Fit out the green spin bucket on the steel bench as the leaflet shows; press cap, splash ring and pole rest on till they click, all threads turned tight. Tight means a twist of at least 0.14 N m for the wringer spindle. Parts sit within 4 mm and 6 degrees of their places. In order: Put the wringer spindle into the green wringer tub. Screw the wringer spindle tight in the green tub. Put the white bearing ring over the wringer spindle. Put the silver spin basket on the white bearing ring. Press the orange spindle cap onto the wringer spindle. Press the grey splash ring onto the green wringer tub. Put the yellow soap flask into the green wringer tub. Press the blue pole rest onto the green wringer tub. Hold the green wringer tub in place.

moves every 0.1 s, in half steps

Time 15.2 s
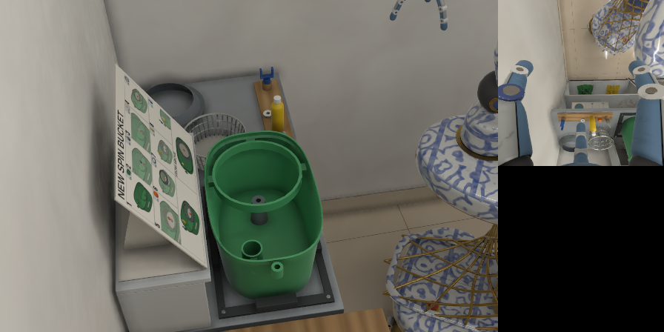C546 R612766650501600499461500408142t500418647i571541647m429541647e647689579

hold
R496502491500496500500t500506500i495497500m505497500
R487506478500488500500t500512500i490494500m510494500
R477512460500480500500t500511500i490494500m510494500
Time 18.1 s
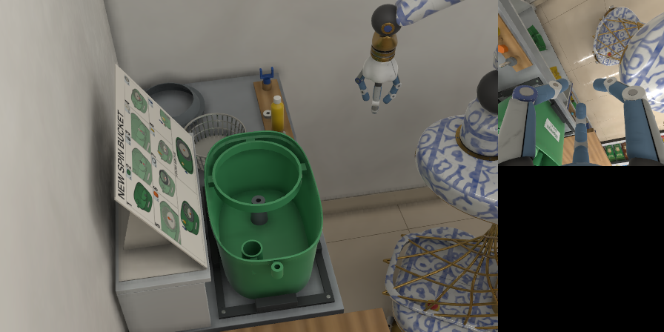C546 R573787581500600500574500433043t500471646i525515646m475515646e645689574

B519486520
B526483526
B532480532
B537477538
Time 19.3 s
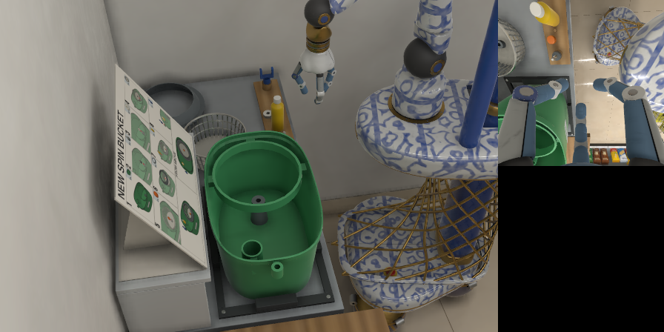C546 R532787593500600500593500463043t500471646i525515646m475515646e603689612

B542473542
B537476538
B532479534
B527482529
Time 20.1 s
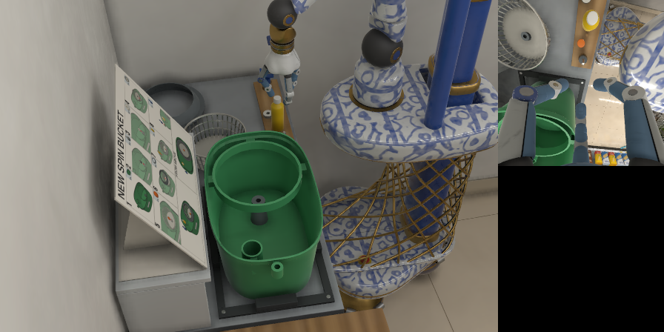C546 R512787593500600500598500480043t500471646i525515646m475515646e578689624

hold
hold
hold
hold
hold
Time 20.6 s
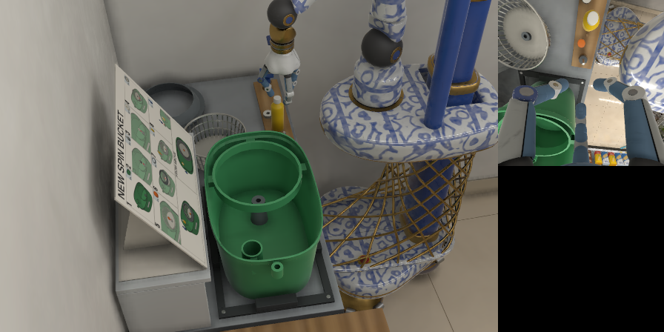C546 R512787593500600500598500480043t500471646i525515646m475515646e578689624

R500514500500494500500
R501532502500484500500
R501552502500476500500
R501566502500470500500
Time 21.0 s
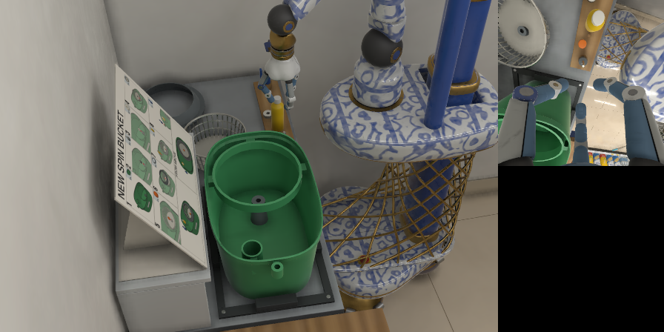C546 R512794593500600500600500490043t500471646i525515646m475515646e575689622

R500572503500466500500
R501572502501466502500
R501562502500470503500
R501548502498476501500
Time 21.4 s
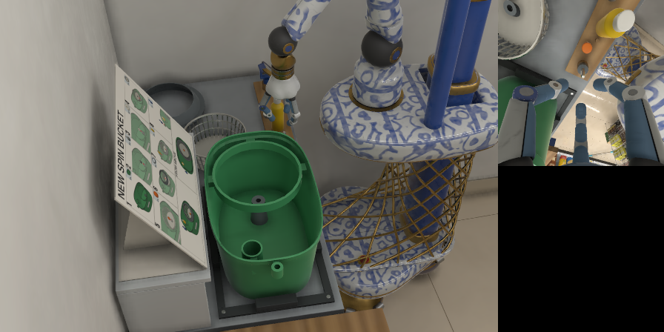C546 R512809593500600500599500515043t500471646i525514646m475515646e567690615

R501542502500480500500e467508492
R501538502500482500500e463508504
R500534503498484501500e466506512
R501522502498490501500e477504509
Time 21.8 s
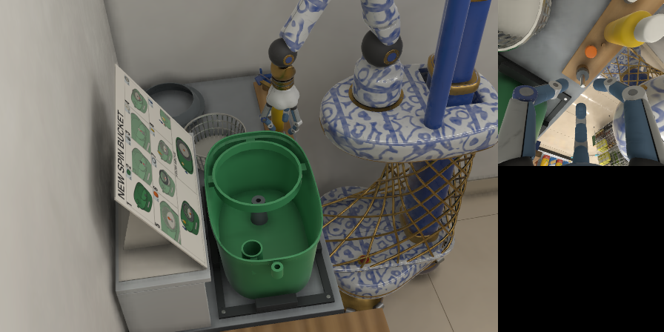C546 R512818594500600500596500529043t500471646i525514646m475515646e559692615

R500508500500496500500
hold
R500498500
hold
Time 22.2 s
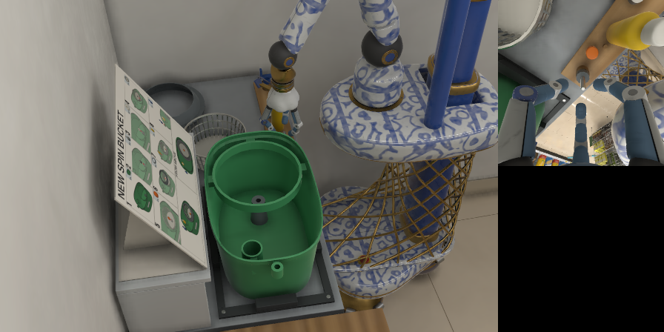C546 R512819594500600500595500531043t500471646i525514646m475515646e558692615

hold
R503518500
R504538502
R503552500
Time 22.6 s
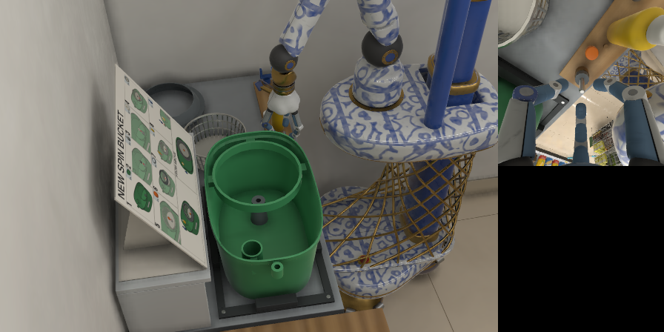C546 R513823594500600500595500531043t500471646i525514646m475515646e555693614

R500556500e445522495
R501548502e450522501
R501536502t500502500i498499500m502499500e462516502
R502520499t500508500i493496500m507496500e477510502
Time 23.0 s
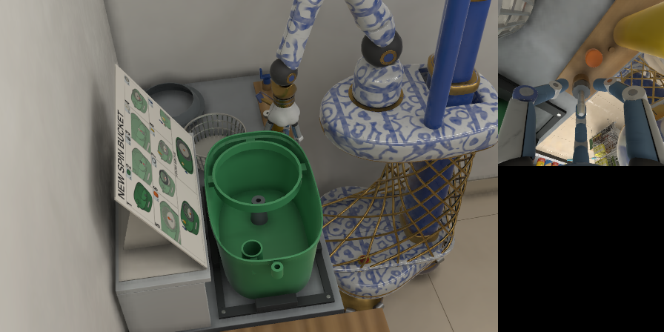C546 R513833594500600500595500531042t500471646i525514646m475514646e544698613

R500510500t500512500i490494500m510494500e490506503
Rt500512500i490494500m510494500e497502502
R500500500t500504499i494497498m506497498
Rt500510495i486492493m514492493
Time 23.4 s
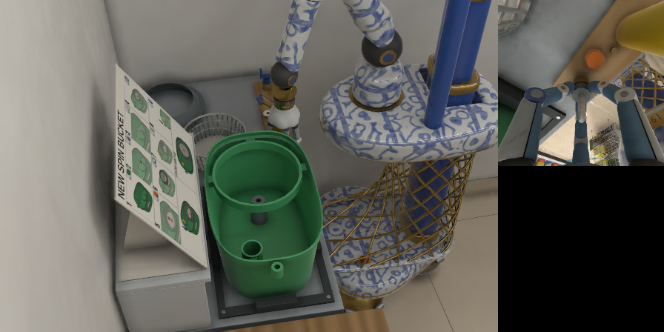C546 R513834594500600500595500531024t500481647i518510647m482510647e543699614

Rt500517491i478487486m522488486
R500496500t500518490i477487485m523487485
R500480500
R500462500i478487486m522488486e531482522
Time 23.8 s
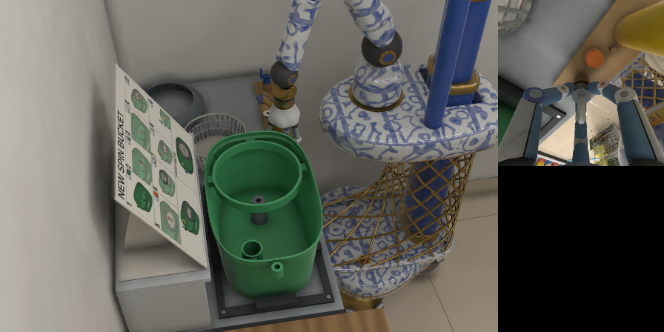C546 R513833594500600500595500531021t500482646i516510646m484509646e544698614

R498444494500494500500e543478526
R495430486500488500500
R493414476500482500500
R488404469500478500500e563482512
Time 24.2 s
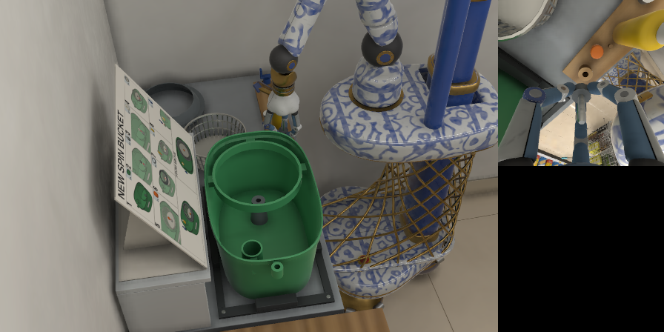C546 R512818591499600500592501539021t500482645i516510646m484509646e557693619

R487408465500478500500e541488523
R487416465499480498500e519494531
R484416460499480498500e505500531
R481412452499480498500e494504529
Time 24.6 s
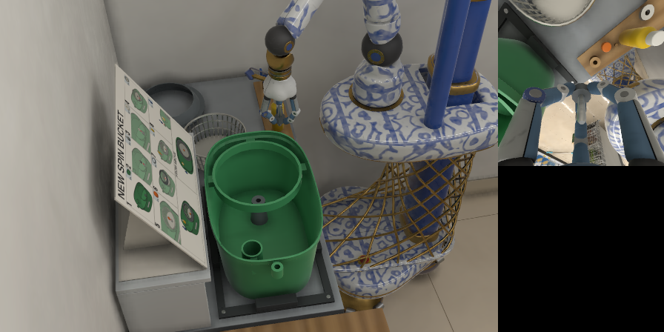C546 R509798583499600500585500553021t500482645i516510646m484509646e563691624

R479416439499478498500e463512534
R475428427499476498500e425522539
R470454416499478498500e397534521
R469484404500478500500e390544487
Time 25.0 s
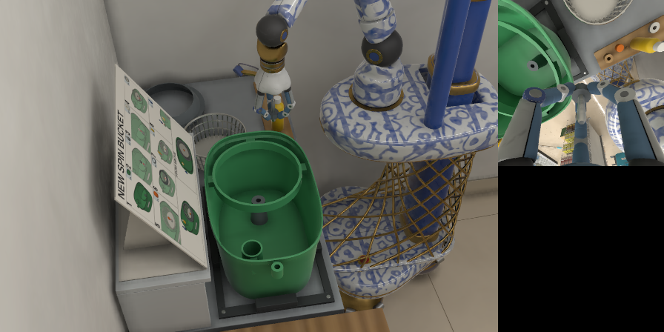C546 R504783568500600500575500566021t500482645i516510646m484509646e550695630

R470514399500478500500e398550460
R471536400498478501500
R472552409498478501500
R477566416498478501500
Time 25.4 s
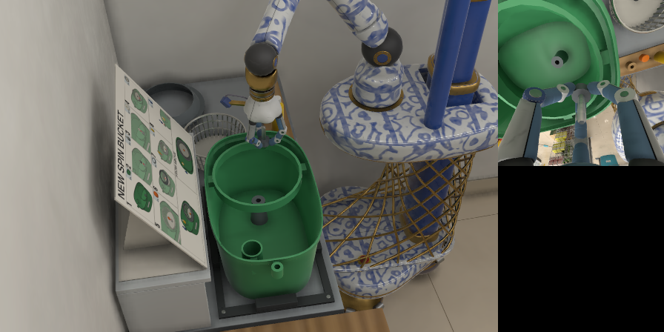C546 R497789547500600501563499578021t500482645i516510646m484509646e529707618

R480576426498478501500
R482580437498478501500
R488572455498482501500
R493558476498486501500
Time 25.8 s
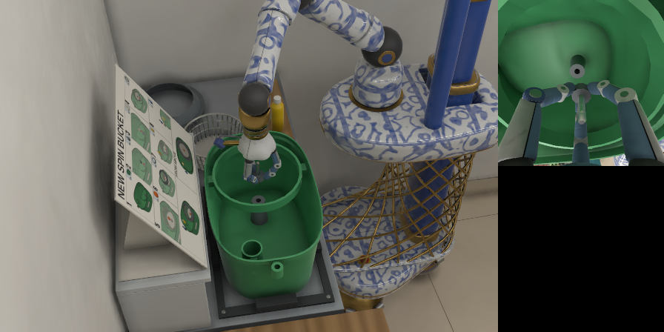C546 R494805533500600501550499587021t500482645i516510646m484509646e518719606

R497536490
R499514498498498501500
hold
Rt500516492i479486486
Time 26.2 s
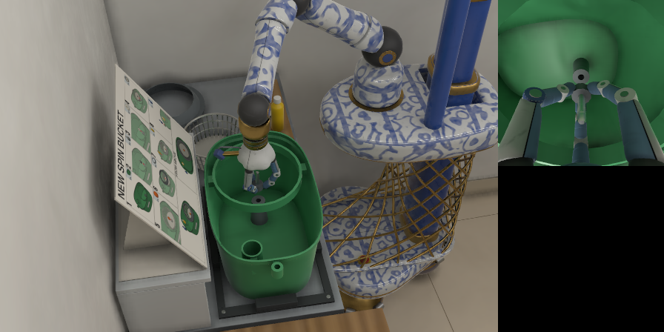C546 R493810532500600500547500588021t500482645i516510646m484509646e517721605

R500500500
R500512500
R500532500
R498540501
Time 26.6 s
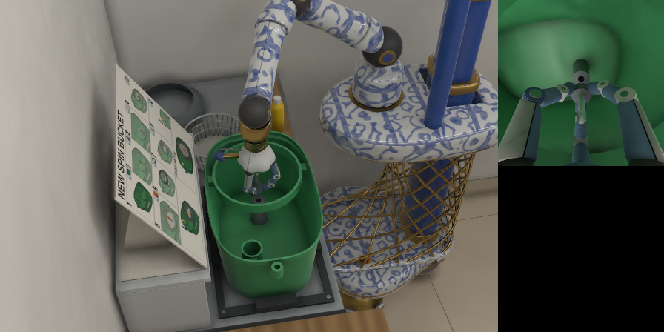C546 R493813532500600500547500588021t500482646i516509646m484509646e516723605

R500536500
R500528500498498501500
R500524500
R501516502500500500500
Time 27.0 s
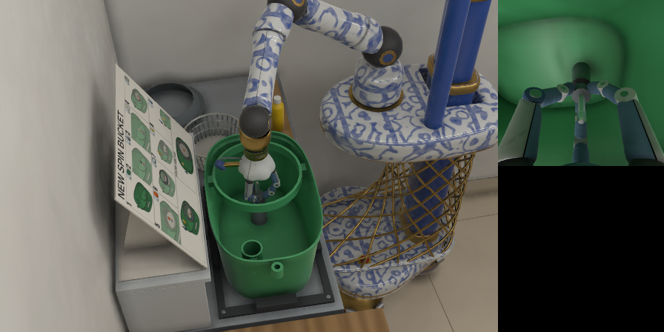C546 R493820532500600500546500589021t500482646i516509646m484509646e514725604

R500506500
hold
hold
R500500500500516500500
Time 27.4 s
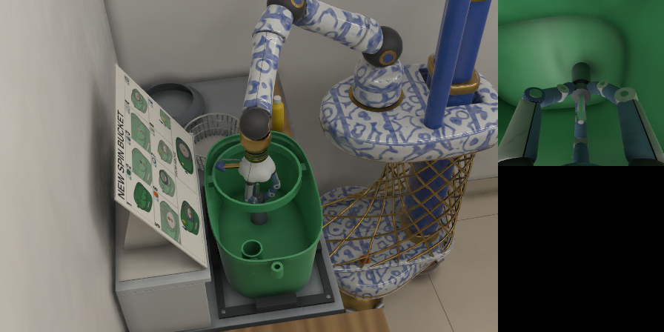C546 R493821532500600500548500588021t500482646i517509646m484509646e514726604

R500500500500534500500
R500500500500556500500
R498500501499576498500
R500500500499592498500
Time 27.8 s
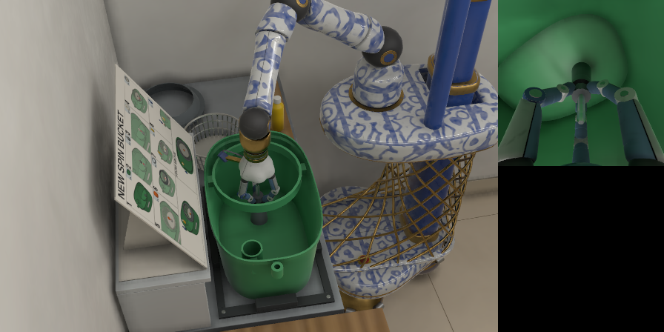C546 R493821532500600500583500556021t500482646i517509646m484509646e516723602

R500500500500602500500
R500500500500606500500
R500500500500608500500
R499500498500608500500
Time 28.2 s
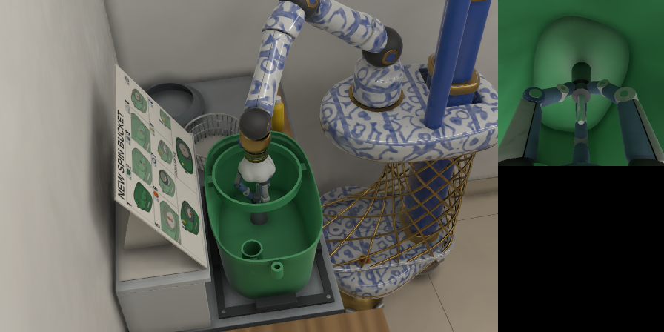C546 R493821532500600500598500479021t500482646i517508646m484509646e522719597

R499500498499606498500
R500500500499606498500
R500500500500608500500i477488486m520487487
R499500498500608500500
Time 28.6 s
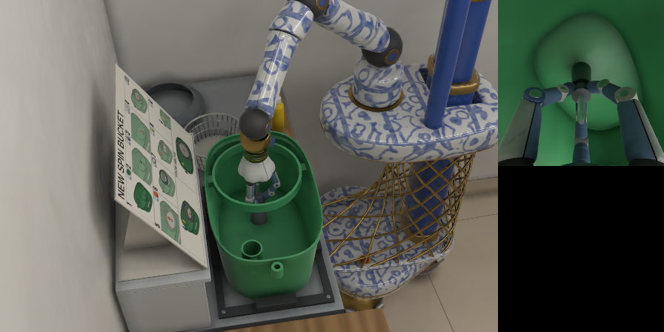C546 R493821532500600500552500414021t500482646i517508646m484509645e527716593

R499500498499608498500
R499500498499608498500
R499500498500606500500
R499500498500606500500
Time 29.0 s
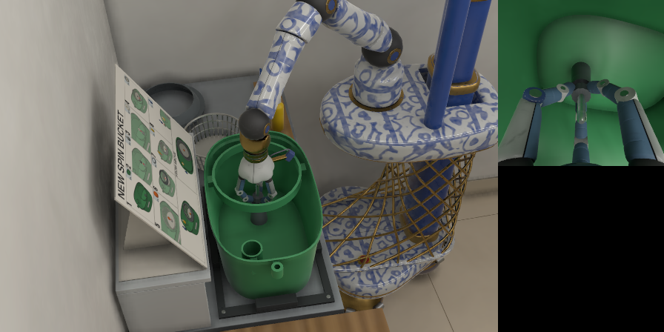C546 R493822532500600500473500404021t500482646i517508646m484509645e531714588

R499498498500608500500
R500498500498608501500
R502500499498608501500
R502498499499608498500
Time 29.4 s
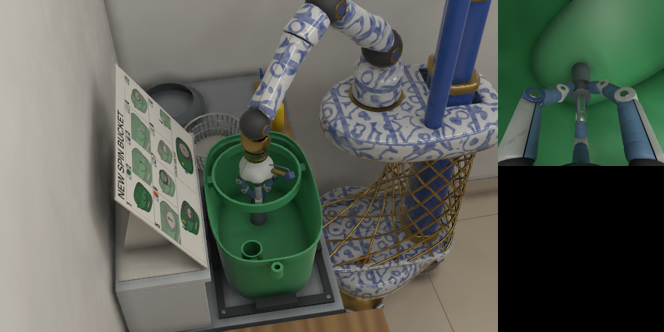C546 R493822532500600500411500454021t500482646i517509646m484509646e536713584

R500498500499608498500
R500498500500606500500i477489486m521487487
R500498500500606500500
R500498500500608500500
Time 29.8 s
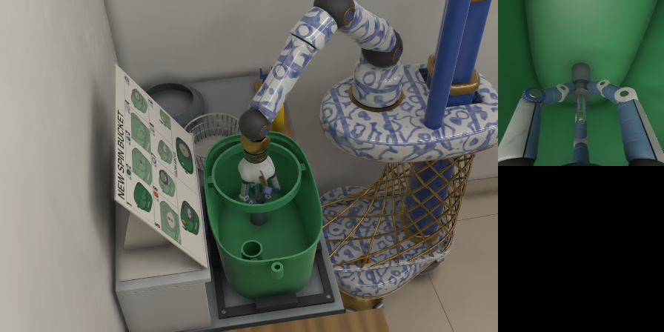C546 R493822532500600500406500533021t500482646i517509646m484509646e541713580

R500498500500608500500
R500498500500608500500
R500498500498608501500
R500498500498606501500
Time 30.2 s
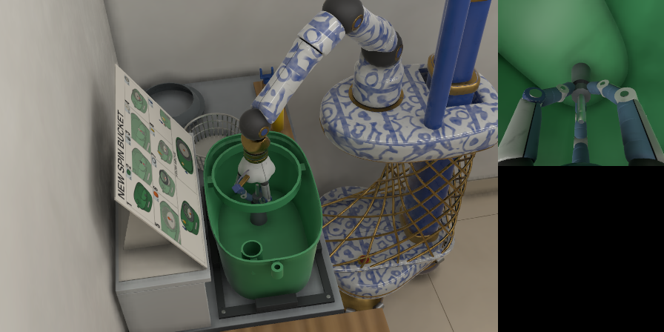C546 R493822532500600500460500592021t500482646i516509646m484509646e546714575

R500498500500606500500
R500498500499608498500
R500498500499608498500
R500498500500608500500
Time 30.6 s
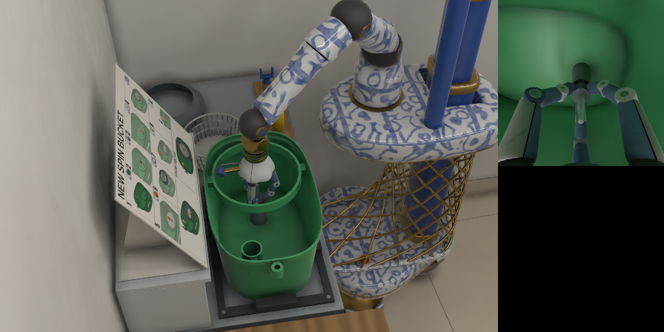C546 R493822532500600499539500592021t500482646i516509646m484509646e550715570

R500498500500604500500
R500498500500586500500
R500498500500564500500t500513494i482491490m516490491e525514473
R500498500500532500500t500504498i494497497m506496497
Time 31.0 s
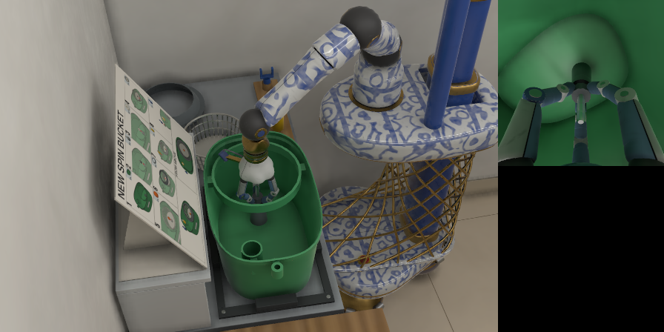C546 R493822532500600500583500555022t500482646i517509646m484509646e555717565

R502498499500504500500t500499500i501500500m499500500e512508486
R501498502500492500500t500499500i501501500m499500500e510508490
R500500500500486500500t500498500i501501500m499501500e505504494
R500500500500468500500t500498500i501501500m498501500
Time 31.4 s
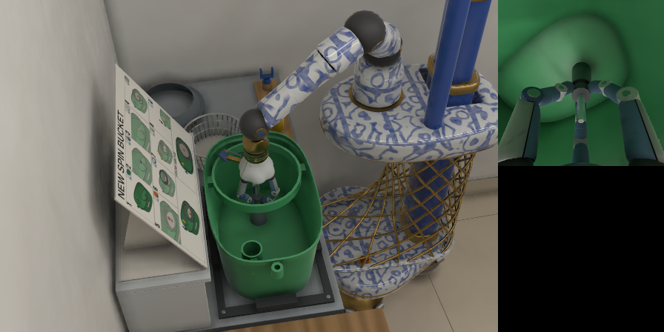C546 R493822532500600500578500562026t500479646i519511646m482510646e557719563

R500500500501444502500t500494500i504503500m495503500
R501500502501418502500i506503500m495503500
R501500502500400500500t500495500i504503500m496503500
R498498501500392500500
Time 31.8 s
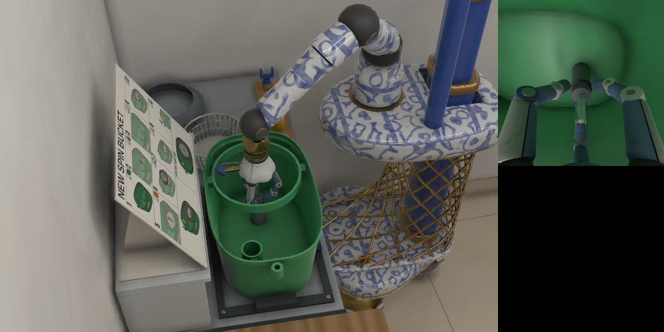C546 R493822532500600500525500597038t500473646i524514646m477513646e554717567

R498498501501390502500
R500500500501390502500
R500500500500390500500
R500498500500390500500m499500500
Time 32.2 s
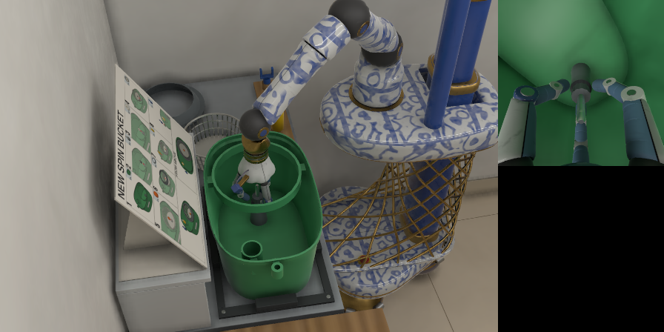C546 R493822532500600500445500583039t500472646i524514646m476514646e549714572

R500498500500390500500
R501500502500390500500
R500500500501390502500
R500500500501390502500
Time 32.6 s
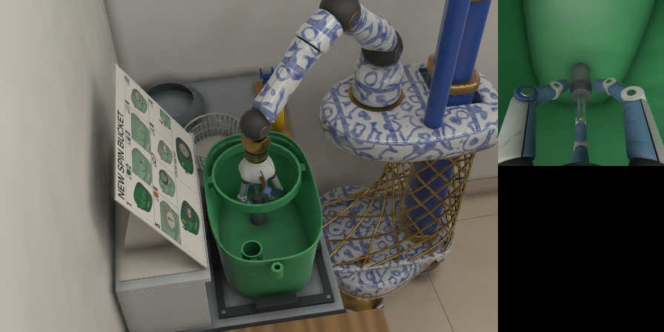C546 R493822532499600500401499515040t500472646i524514646m476514646e544713576

R500500500500390500500
R500500503502392499500
R498498501500392500500
R500500500500390500500
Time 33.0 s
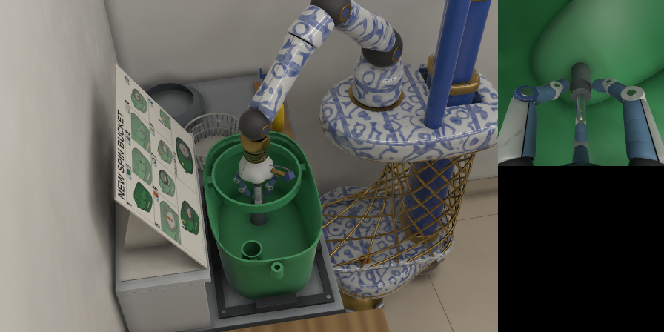C546 R493822532500600500423500437040t500472646i524514646m476514646e539713581

R500500500501390502500
R500500500501390502500
R501500502500390500500
R501500502500390500500
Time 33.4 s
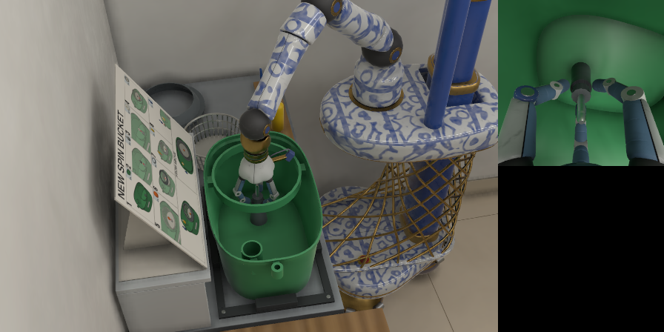C546 R493822532500600500495500400040t500472646i524514646m476514646e534713586

R500500500500390500500
R500500500501392502500
R500498500501392502500
R500498500500390500500
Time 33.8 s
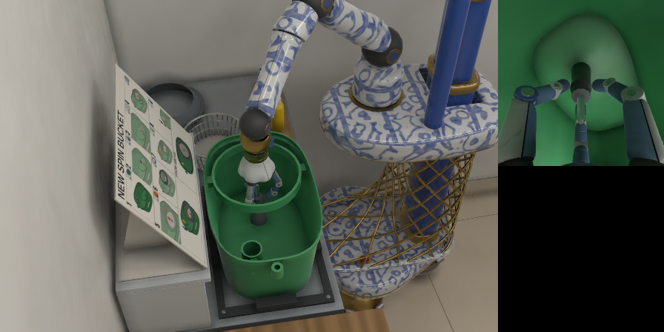C546 R493822532500600500571500429040t500472646i524514646m476514646e529715590

R500500500500390500500e482510516
R501500502501390502500
R503500500501390502500
R500500500500390500500
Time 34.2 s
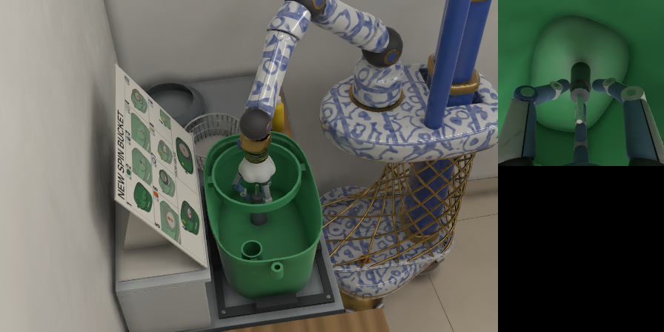C546 R493822532500600500600500505040t500472646i524514646m476514646e525717594

R498500501500390500500
R500500500500392500500e470520526
R500500500500394500500
R498500501500412500500
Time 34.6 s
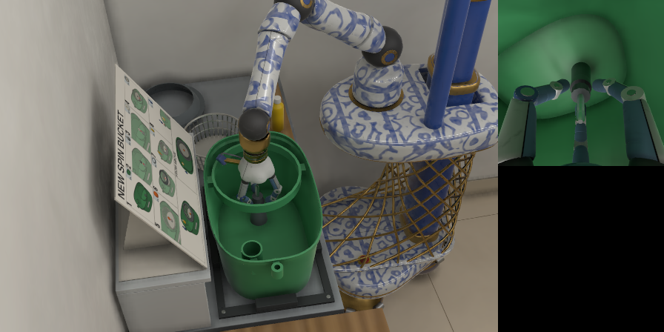C546 R493822532500600500565500576040t500472646i524514646m476514646e519721599

R501500502501436502500
R500500500498464501500
R500500500
R500500500500498500500
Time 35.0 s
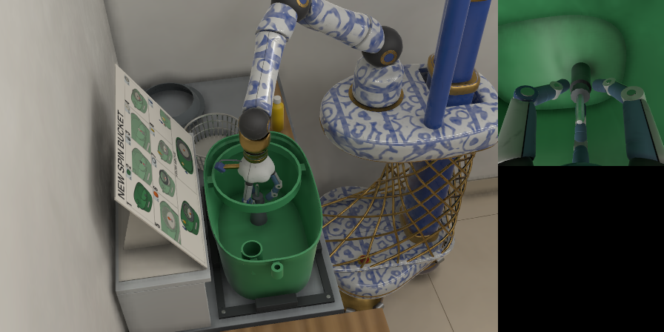C546 R493822532500600499546501589040t500472646i524514646m476514646e517723601

hold
R500498500500502500500t500502500i498499500m502499500
R502494499500506500500t500507500i493496500m507497500
R500492497500508500500t500511500i490494500m510495500
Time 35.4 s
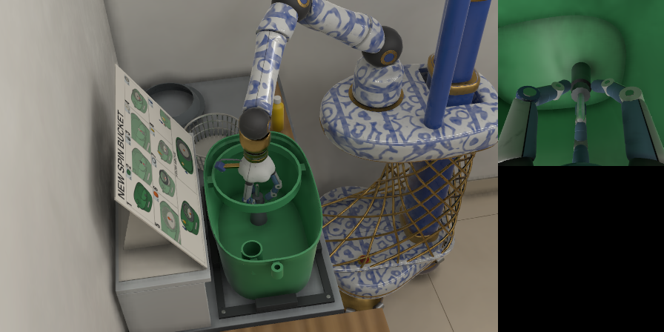C546 R493821532500600500549500587032t500476646i520512647m479512646e517722601

R500494497500508500500t500506500i496497500m505497500
R502498499500512500500t500504498i494496497m507496497
R502500499500532500500t500508495i487492492m512493493
R500498500500558500500t500512494i482490490m515491491
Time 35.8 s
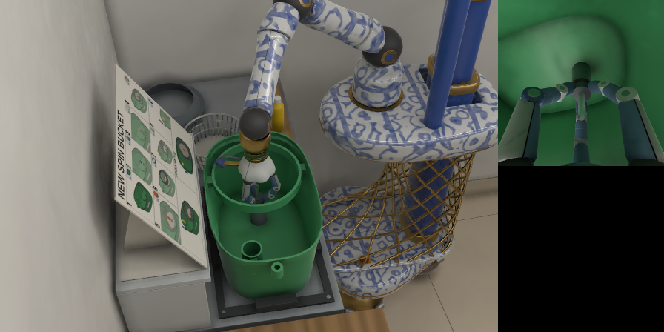C546 R493821531500600500564500577023t500481645i518509646m484510645e518722600

R500498500500582500500t500512494i481491489m515490491
R500498500500600500500t500513494i480490489m516490491
R500496500500608500500t500514493i478489487m518489489
R500496500499610498500t500516492i477488486m520488488
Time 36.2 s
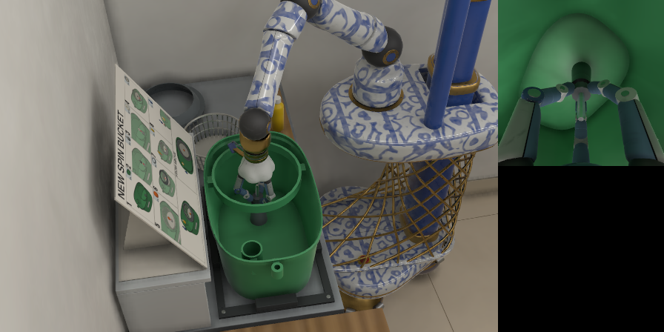C546 R493821531500600500599500512022t500481645i517509646m484509645e523718596

R502496499499610498500
R502496499500610500500i478488487
R500496500500610500500
R500496500500610500500
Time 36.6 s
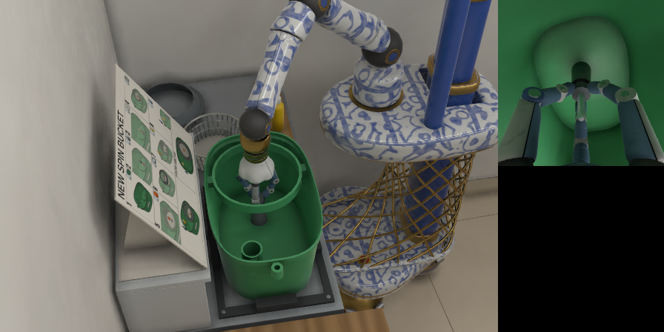C546 R493821531500600500575500434022t500481645i517509646m484509645e528716592

R500496500500610500500
R500496500500610500500
R500496500499610498500
R500496500499610498500
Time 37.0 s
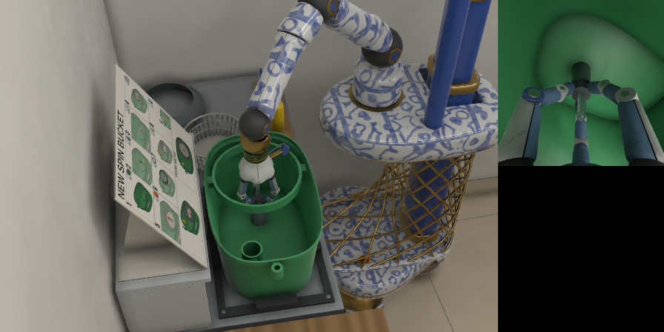C546 R493821531500600500501500400022t500481645i517509646m484509645e532714587

R500496500500610500500
R500496500500610500500
R500496500500610500500
R500496500500610500500
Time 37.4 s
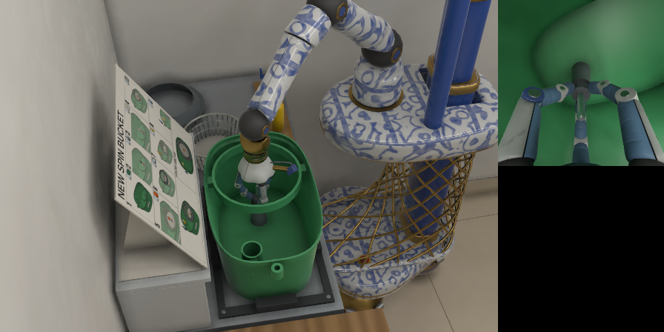C546 R493821531500600500427501432022t500481645i517509646m484509645e537713583

R500496500500610500500
R500496500498610501500
R500496500498610501500
R503496500500610500500
